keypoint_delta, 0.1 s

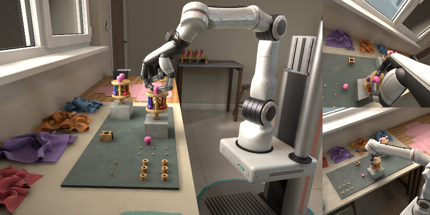R -13 222 904, -1 100 -1, -78 0 62, 9, tips 24 44 154, 26 86 157, 9 64 89, -14 60 80, -31 59 72. Base. Camera 410, 0 30 95, 100 -1 0

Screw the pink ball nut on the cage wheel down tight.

R499500497492499506514499502t501505498i501495498m500500500r499502499l501499500 B500500500
